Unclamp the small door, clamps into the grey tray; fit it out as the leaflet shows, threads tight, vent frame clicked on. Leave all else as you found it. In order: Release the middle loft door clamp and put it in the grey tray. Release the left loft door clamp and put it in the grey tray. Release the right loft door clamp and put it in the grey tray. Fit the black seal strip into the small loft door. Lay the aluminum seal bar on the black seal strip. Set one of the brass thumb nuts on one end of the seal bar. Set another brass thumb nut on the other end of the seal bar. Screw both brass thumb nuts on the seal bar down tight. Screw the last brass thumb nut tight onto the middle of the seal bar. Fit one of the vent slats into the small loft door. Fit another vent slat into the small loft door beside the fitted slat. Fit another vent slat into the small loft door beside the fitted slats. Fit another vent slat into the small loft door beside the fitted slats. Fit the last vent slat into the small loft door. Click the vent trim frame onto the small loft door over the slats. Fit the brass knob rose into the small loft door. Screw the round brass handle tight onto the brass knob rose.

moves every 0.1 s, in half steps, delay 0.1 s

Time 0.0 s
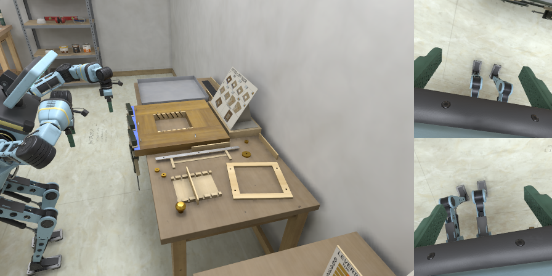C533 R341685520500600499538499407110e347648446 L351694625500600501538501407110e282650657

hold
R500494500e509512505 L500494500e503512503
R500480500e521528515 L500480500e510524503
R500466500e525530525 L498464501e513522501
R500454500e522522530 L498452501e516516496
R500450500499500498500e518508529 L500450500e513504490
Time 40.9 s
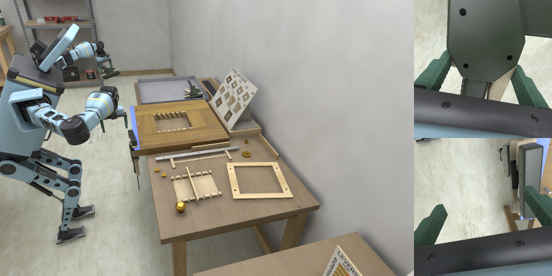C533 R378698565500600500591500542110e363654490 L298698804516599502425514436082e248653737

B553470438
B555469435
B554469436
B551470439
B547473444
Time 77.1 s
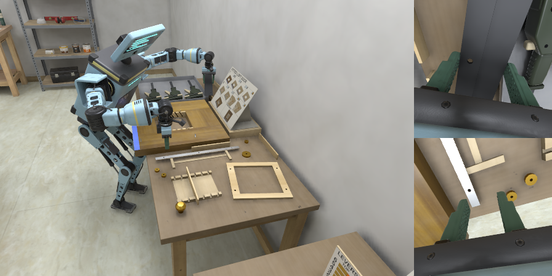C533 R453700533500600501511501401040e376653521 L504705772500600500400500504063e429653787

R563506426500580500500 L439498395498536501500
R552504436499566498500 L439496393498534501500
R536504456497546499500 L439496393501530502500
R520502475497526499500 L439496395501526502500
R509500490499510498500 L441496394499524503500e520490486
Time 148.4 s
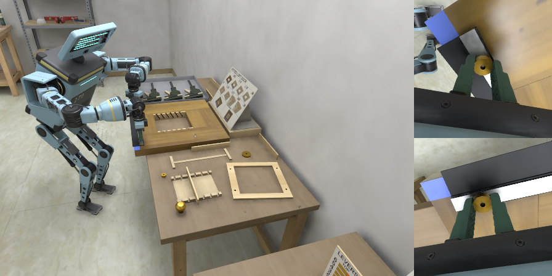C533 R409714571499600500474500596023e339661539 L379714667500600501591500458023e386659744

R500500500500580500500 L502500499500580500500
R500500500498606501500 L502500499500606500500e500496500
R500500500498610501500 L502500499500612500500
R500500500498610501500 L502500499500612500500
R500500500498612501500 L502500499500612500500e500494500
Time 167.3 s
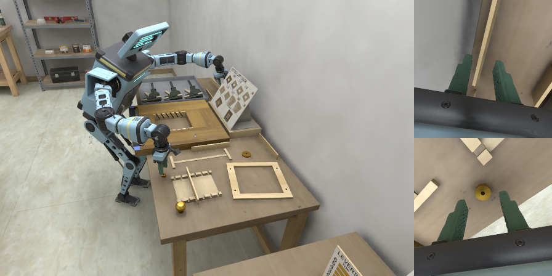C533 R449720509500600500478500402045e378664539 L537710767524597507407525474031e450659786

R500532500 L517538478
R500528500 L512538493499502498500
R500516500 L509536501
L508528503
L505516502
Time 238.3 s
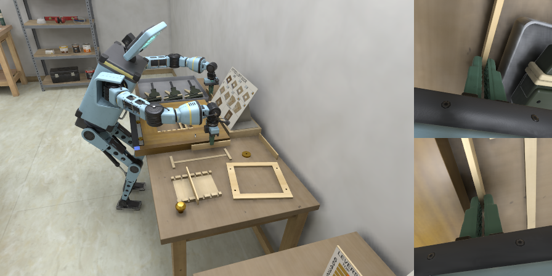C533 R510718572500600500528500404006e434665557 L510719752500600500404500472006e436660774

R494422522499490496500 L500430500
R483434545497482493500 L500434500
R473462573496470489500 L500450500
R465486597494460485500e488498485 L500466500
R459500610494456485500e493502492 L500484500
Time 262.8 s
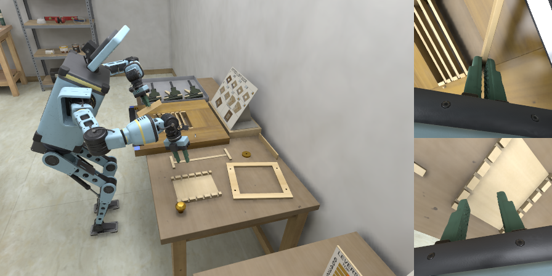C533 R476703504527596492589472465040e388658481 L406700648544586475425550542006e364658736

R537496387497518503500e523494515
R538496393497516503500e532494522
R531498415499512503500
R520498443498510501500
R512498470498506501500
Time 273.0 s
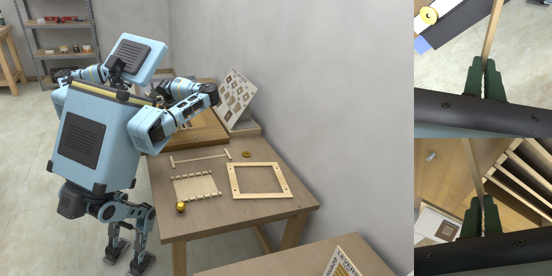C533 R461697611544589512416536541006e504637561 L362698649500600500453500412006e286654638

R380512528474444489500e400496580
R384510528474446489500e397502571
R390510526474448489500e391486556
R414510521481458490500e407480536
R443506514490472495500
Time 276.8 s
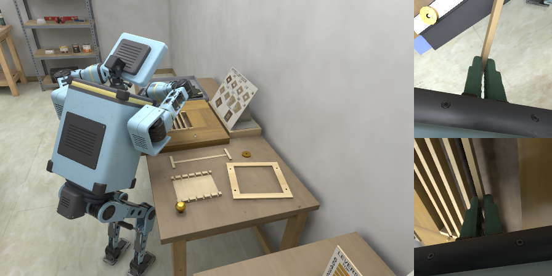C533 R433718631548586514417550476006e468642586 L362698649500600500453500412006e286654638

R504508500
R504508500
R505510502
R505510502
R505508502
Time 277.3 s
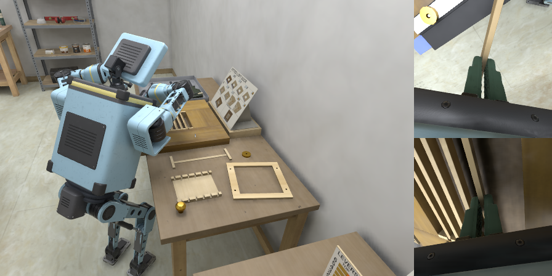C533 R434720631548586514417550475005e469644586 L362698649500600500453500412006e286654638

hold
R502504499
hold
R500500500
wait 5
R500500500500500500510
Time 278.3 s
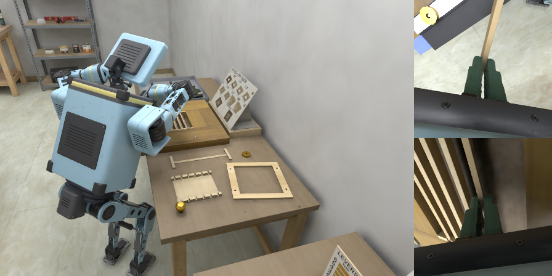C533 R434721632548586514417550476005e469644586 L362698649500600500453500412006e286654638

R499500498500500500508
hold
R500500500
R498498501
R490484497
R481464495500500500540 L502500499
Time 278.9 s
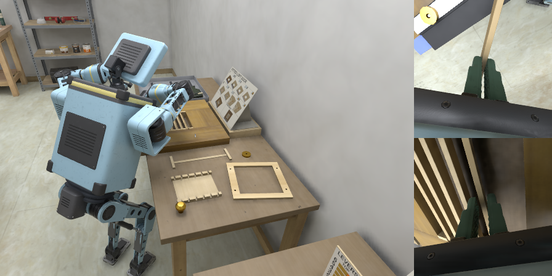C533 R434721631548587514417550476013e469644586 L362698649500600500453500412006e286654638

R474444489503504501540 L517500489502506495500
R476432483506512504537 L537502479505516491500
R508446476518538508500 L565502464509528486500
R548470470531566514500e557476471 L592504449513536478500
R572488470537580518500e577484461 L606506441514542475500
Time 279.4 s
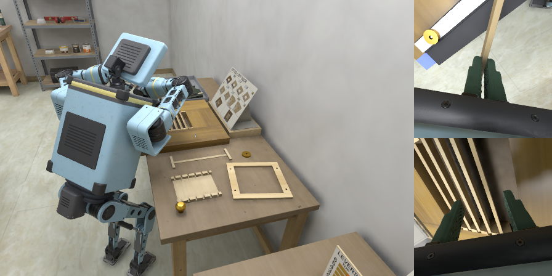C533 R430707628547587513413549491057e470637585 L370699645507600503443507418006e289654640

R578494469538584520500 L611504439516544474500
R578498469537584518500 L611502439520544475500e576506530
R578498469537586518500 L609502438520544475500e583504525
R578498469536586516500 L605502439521542477500e586508522
R579498471534586517500 L598504444522538479500e588514517
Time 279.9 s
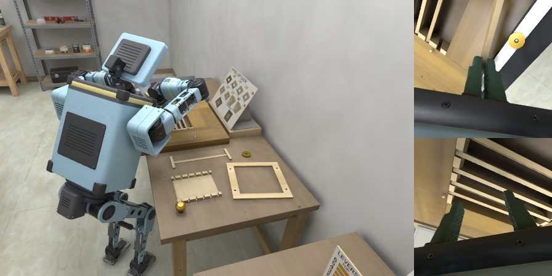C533 R451705619541591511431522569057e491636572 L399700628532594511420534450006e309656648

R581498470532588515500 L576502457519528482500e568510510
R578496469532588515500 L549500472512518487500
R576498468530588516500 L525500486506510493500
R578498469529588514500e553510426
R579496471527588515500e544508427
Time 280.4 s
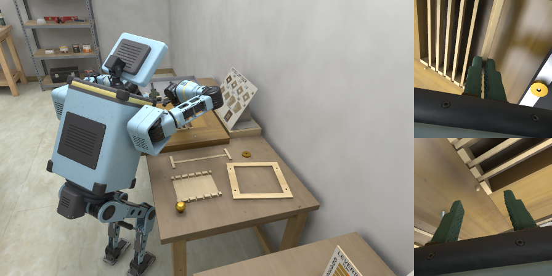C533 R473704611534594509506489599057e509639554 L417700618548587514417550475006e325658651

R578496469527588515500e538510427
R578498469525590514500
R578498469524590512500
R579496471522590513500
R578496469522590513500
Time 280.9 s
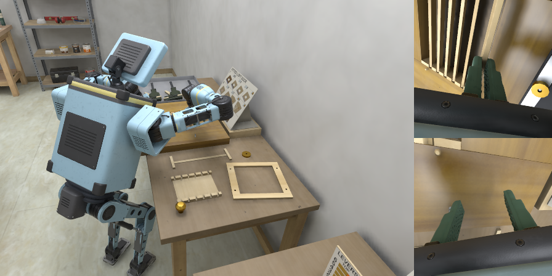C533 R495704602527596507579474556057e520642534 L417700618548586514417550476006e325658651

R578496469520590514500e513510441
R578498469518592512500e512508442
R576496470517592511500e508510450
R577496472517592511500e506510450
R579496471515592511500e505512457
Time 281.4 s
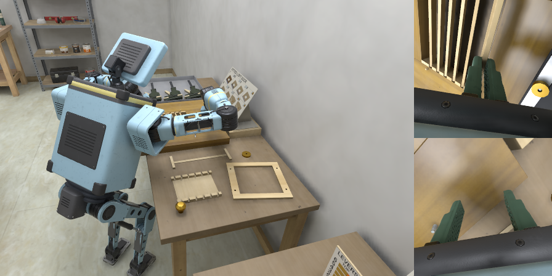C533 R516703594520598504594482470057e524646517 L417700618548586514417550476006e325658651

R578496469513592510500e502508463
R578498469513592510500e501504470
R578498469513592510500
R578496469510592509500
R579496471508592510500
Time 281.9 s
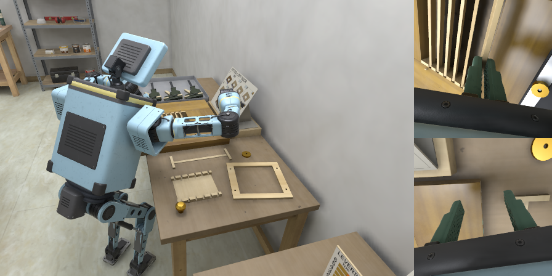C533 R538702586513599503537498407057e525648507 L417700618548587514417550475006e325659651

R577496472506594509500
R576496470506594509500e501500502
R579496471505592507500e498494507
R578498469503592507500e499492513
R574498471501590508500e501498523
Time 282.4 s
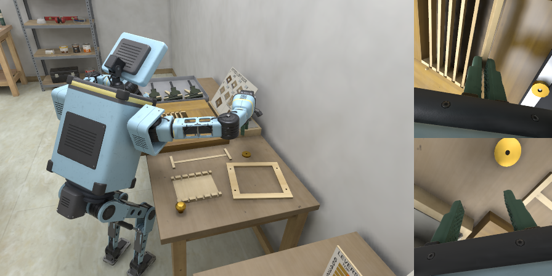C533 R559701577506600501451503413057e525649507 L417700618548586514417550476006e325658651

R570496475500584506500
R553498481501564504500
R536498488501542502500
R519498495500522500500
hold
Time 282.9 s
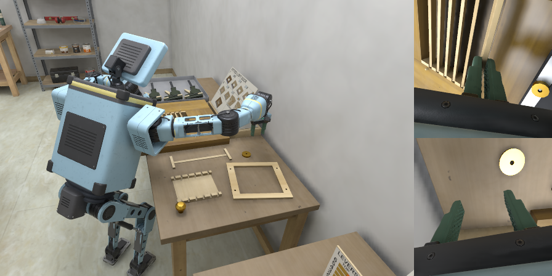C533 R576700571500600500407500463057e525649513 L417700618548587514417550476006e325658651

R500502500500500500500
hold
L501502502
L503512512
L507522523
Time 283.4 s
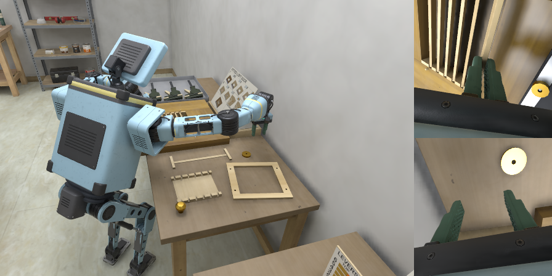C533 R576700571500600500406500466057e525649514 L417700618548587514417550476006e325659651

L510532531
L511538534498500501500
L512534525
L511524513
L506514504
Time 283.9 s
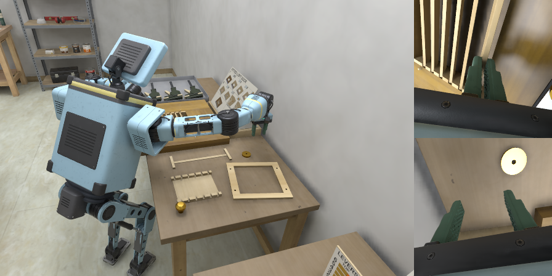C533 R576700571500600500406500466057e525649514 L420708625548587513417550475006e323664650

hold
hold
hold
L502500499500502500500
hold
L503502501
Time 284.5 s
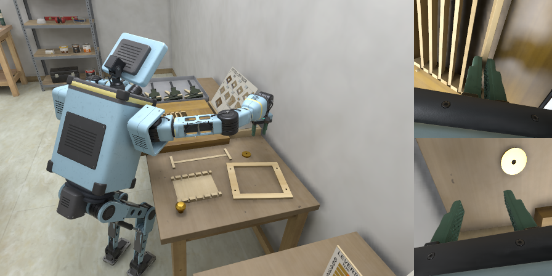C533 R576700571500600500406500466057e525649514 L420710626548587513417550476006e324665650

L504506500
L504510500
L505510502
L505510502
L505510502
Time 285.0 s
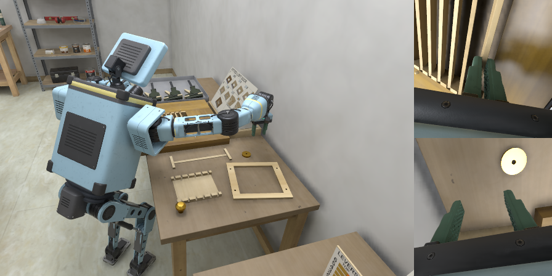C533 R576700571500600500406500466057e525649514 L422712626548587513417550476006e324666650

L505508502
L504508500
L504510500
L505510502
L505510502
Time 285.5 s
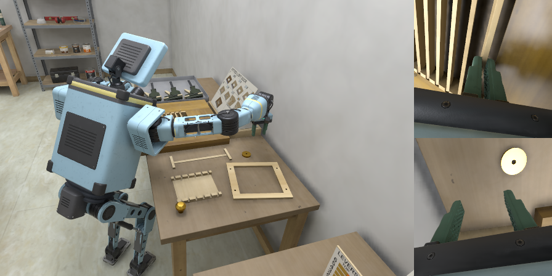C533 R576700571500600500406500466057e525649514 L423715626548587513417550476006e326667650

L506510500
L506508500
L505508502
L505508502
L505510502
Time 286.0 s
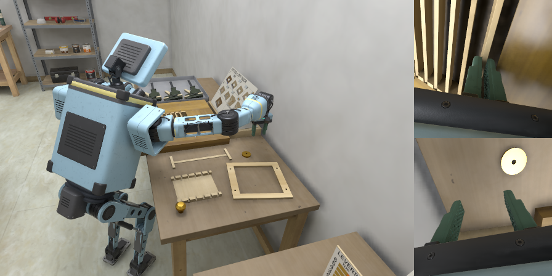C533 R576700571500600500406500466057e525649514 L425717627548587513417550476006e327669650

L505510502
L505510502
L504508500
L504508500
L504508500
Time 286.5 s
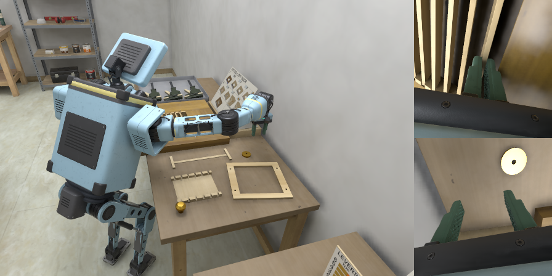C533 R576700571500600500406500466057e525649514 L426720627548587513417550476006e328671650

hold
L500500500500500500500
hold
hold
hold
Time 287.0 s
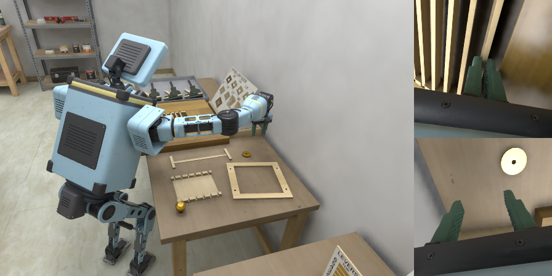C533 R576700571500600500406500466057e525649514 L426720627548587513417550476006e328671650

hold
hold
L498500501500500500510
L498500501500500500508
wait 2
L495492498
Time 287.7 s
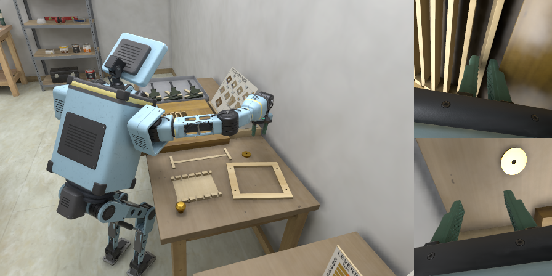C533 R576700571500600500406500466057e525649514 L426720627548587513417550476014e328671650

L488478496
L478460494
L470446490
L470446490
L478458494
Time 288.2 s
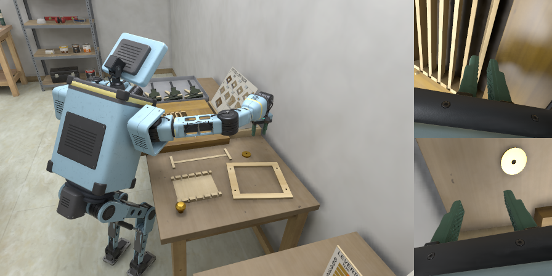C533 R576700571500600500406500466057e525649514 L421711626548586513417550476014e324667650

L487476494
L493490498
L498498501
hold
hold
B501499495
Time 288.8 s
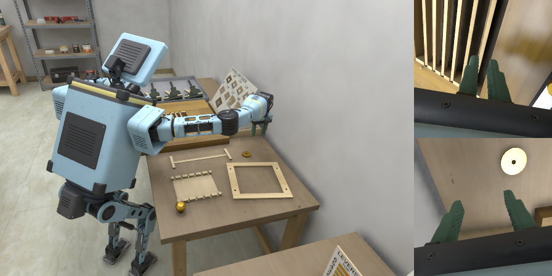C533 R576700571500600500406500466057e525649514 L418706625548587513417550476014e321663650

B506495482
B512489465
B516485450
B518482441
B519482440
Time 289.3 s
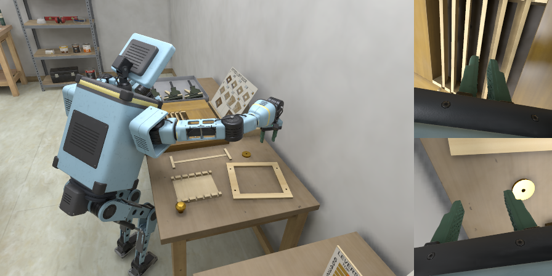C533 R588700549500600500403500477057e529649502 L437706622549587507415550486014e340663657

B517484447
B513488459
B507493476
hold
hold
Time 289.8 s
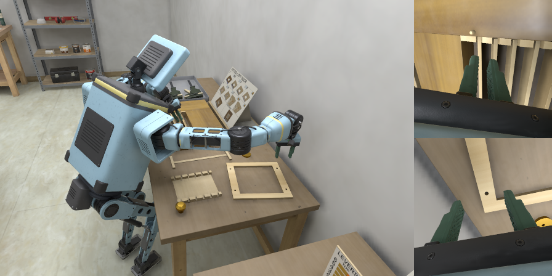C533 R599701519499600500400499493057e534649478 L462706614550587500413550499014e375663664

hold
hold
hold
hold
hold
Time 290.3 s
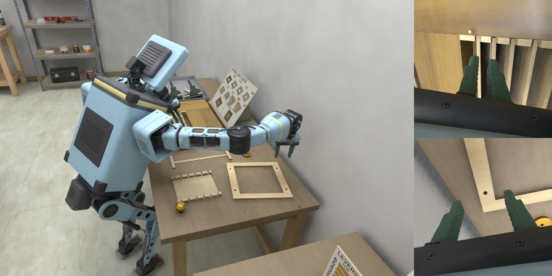C533 R599700520500600500400500492057e534649479 L461706614550587500413550499014e374663664

R500518500
R501542497
R500566496499502498500
R500578496
R499572496
R499558498
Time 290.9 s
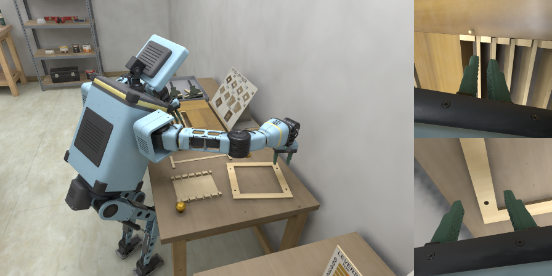C533 R599713519500600500400500493057e534654477 L461706614550587500413550499014e374663664

R500546500
R502540499
R502536499
R500530500
R500516500
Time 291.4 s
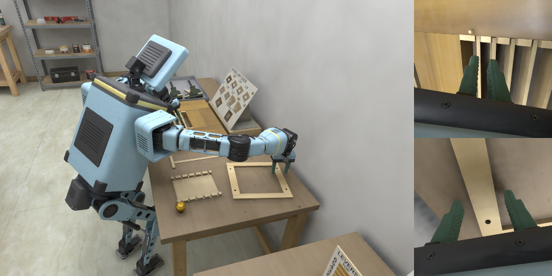C533 R599726519500600500400500493057e534659478 L461706614550587500413550499014e374663664

hold
R500500500
R500500500500500500460
R500500500498502501460
R500500500500500500460
R500500500500500500460
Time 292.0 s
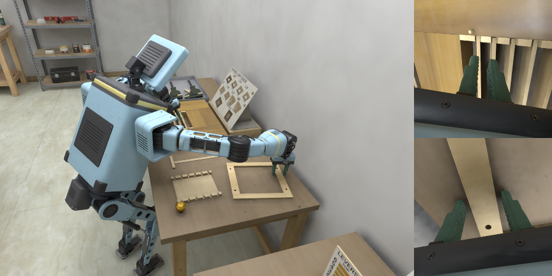C533 R599728519500600499400500494043e534660479 L461706614550587500413550499014e374663664

R500500500500500500490
R500500500500500500490
R500500500500500500490
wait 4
R500480500e499484498 L491496516498494505486
R500456500 L482492537494484511500
R498430501 L473488562488474518500
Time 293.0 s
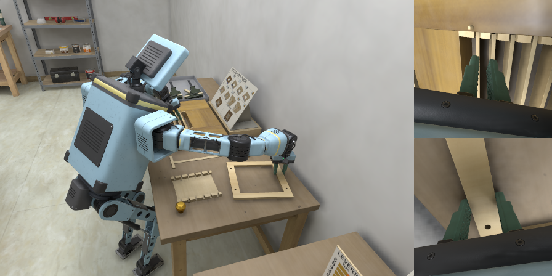C533 R599726519501600500400501494035e534659478 L459705617548588500412547495005e373663664

R494416500499498503500 L461486582485464523500
R486412508499486503500 L456482595485458527500
R472420517498472501500 L453478600486456529500
R458436529498456501500 L453478600486456531500
R447450536501446502500e494480485 L453480600488454530500e483472500
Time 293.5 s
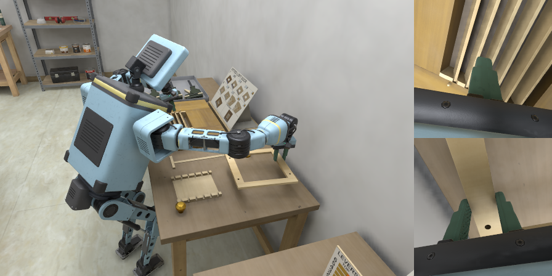C533 R595704522501600499402501478035e533652475 L449701641525597501412523458000e363658666

R442460538501440502500e495482487 L456480595492456529500
R440464539499440503500 L458480585495460526500
R439466537499440503500 L471486563497472520500
R439466537499440503500 L481492540499482513500
R440466534498440501500 L492496518500492506500
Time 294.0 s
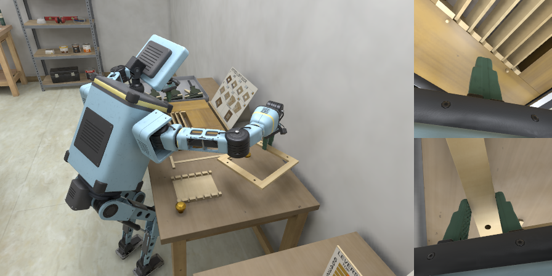C533 R579694532501600500430501428035e532648471 L438696663502600500429501429000e361653666

R439466530498440501500
R438468529499440503500e498488501
R437470527499440503500e499486503
R436470523498440501500e499486503
R435472521498440501500
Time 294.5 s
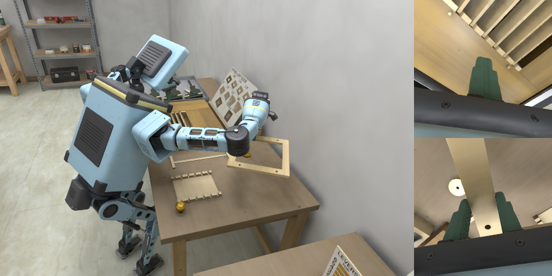C533 R562685540501600500482500402035e531646471 L438696664500600500431500428000e361653666

R436474519498440501500
R435476515498440501500
R435476510498440501500
R435478508498440501500
R434482507498440501500e498488501
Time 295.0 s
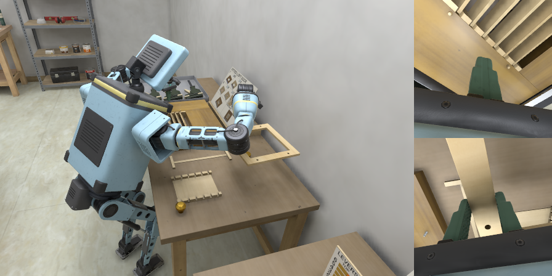C533 R544679545500600500540500408035e531644471 L438696664500600500431500428000e361653666

R433486505500440500500e497488499
R434488502500440500500e499492503
R434492502497440499500e501494504
R436498501497440499500e502494510
R436502501500440500500e501496508
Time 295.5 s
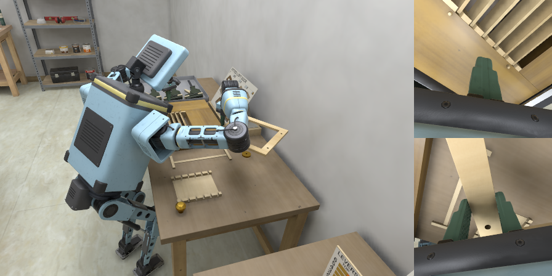C533 R525676546500600500584500446035e531642472 L438696664500600500431500428000e361653666

R437506503500442500500e502494510
R438510507499442498500
R442514510499440498500
R444518516500440500500
R446522521500440500500
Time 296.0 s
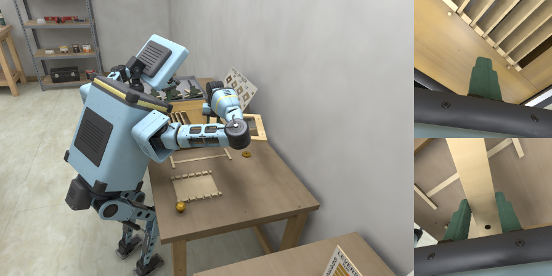C533 R508679548500600499600500502035e532641476 L438696664500600500431500428000e361653666

R448524527500440500500
R453526533502440499500e507498551
R456528541502440499500e505498562
R456530547502442499500e505502569
R458530553502442499500e503506574
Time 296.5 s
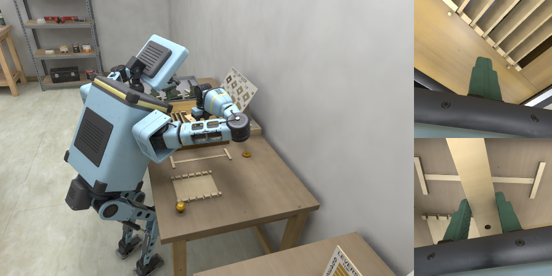C533 R495686557499600499582501557035e534641489 L438696664500600500431500428000e361653666

R461530558502440499500e499510580
R462530562502440499500e494514584
R464530566502440499500e491512581
R466530571503440501500e486514580
R465530576503440501500e481516583
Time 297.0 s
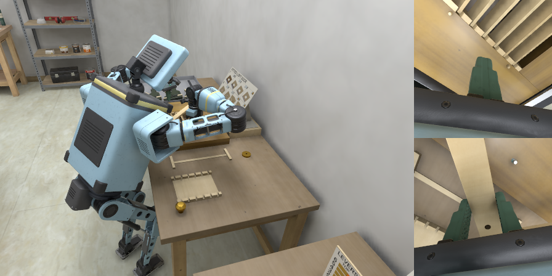C533 R484695574500600499536501593035e533644512 L438696664500600500431500428000e361653666

R467528580504442500500
R467530581504442500500
R471526580504444499500
R477522563502456499500
R483514543503470501500
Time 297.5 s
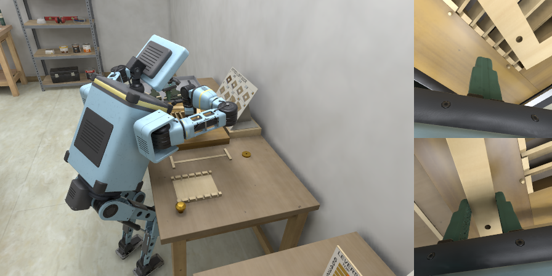C533 R475703595500600499481501598035e526649535 L438696664500600500431500428000e361653666

R492506523503484501500
hold
hold
hold
R500498500503500501500
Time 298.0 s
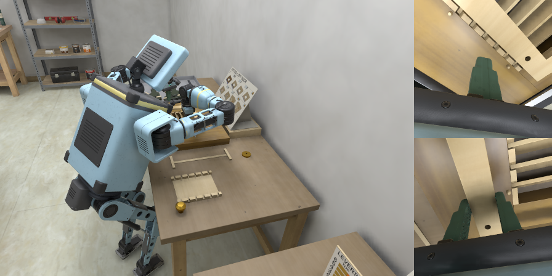C533 R474705599500600499471501596035e523651540 L438696664500600500431500428000e361653666

hold
R495504509503500501500 L500510500
R481512523 L499530498500498500500
R468522534503502501500e477508535 L499548498
R461528543504502500500e469506542 L499558498
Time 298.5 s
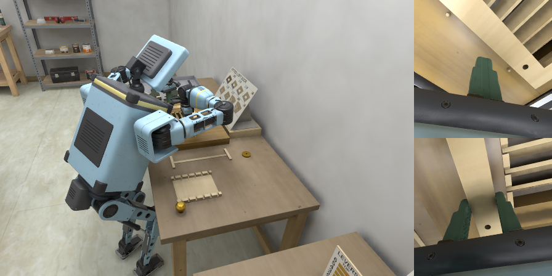C533 R471706602500600500471500596035e521652542 L438700664500600500431500427000e361654666

R467530537 L499552498
R482528520 L499540498
R494520507 L499524498
R500508500503500501500 L502508499
R500500500
